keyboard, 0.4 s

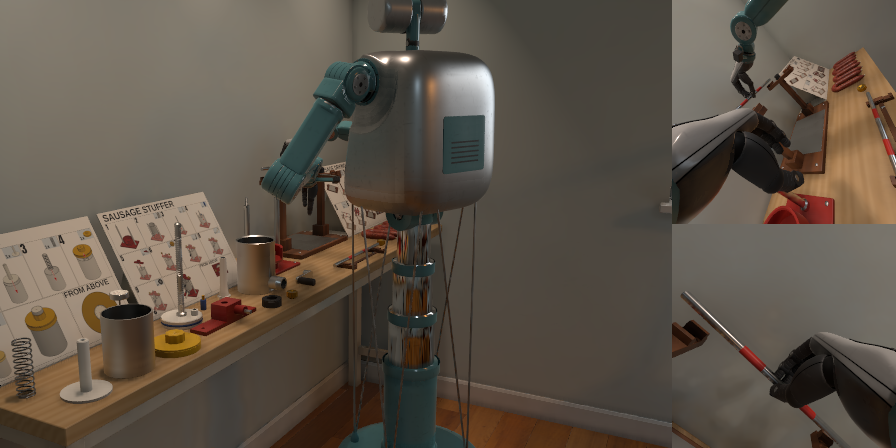R -178 279 2456, -36 91 19, -81 -40 42, 6, tips 15 36 124, 21 57 125, 4 57 126. L -85 374 2129, -4 95 31, 12 31 -94, 40, tips 15 -19 125, 22 -74 125, 4 -74 125. Base. Camera 1376, 0 20 98, 100 0 0

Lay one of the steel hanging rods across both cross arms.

R> f3 i1 x6 L> x1
